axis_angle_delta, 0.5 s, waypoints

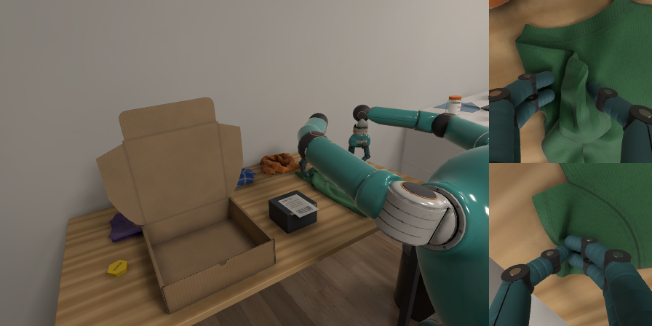R 613 -253 818, 1 1 -100, 54 84 1, 0, tips 0 -8 145, 12 2 146, -12 4 146. L 663 -32 828, 16 -3 -99, -37 -93 -3, 36, tips 0 27 145, 12 -26 146, -12 -26 146. Base. Camera -165 726 1362, 82 -42 -39, -49 -87 -9

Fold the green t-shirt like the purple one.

right position: 0.0 -0.1 -0.4; rotation: -0.36 0.64 0.68 0.4; thumb: 0.0 2.7 -1.7; index: 0.0 -2.2 -1.2; middle: 0.0 -2.1 -1.2
left position: -0.2 -0.6 -0.1; rotation: 0.99 -0.05 -0.15 0.6; gripper: 2.4; thumb: 0.0 -0.6 -0.1; index: 0.0 0.7 -0.1; middle: 0.0 0.7 -0.1
base: 0.0 0.0 0.0
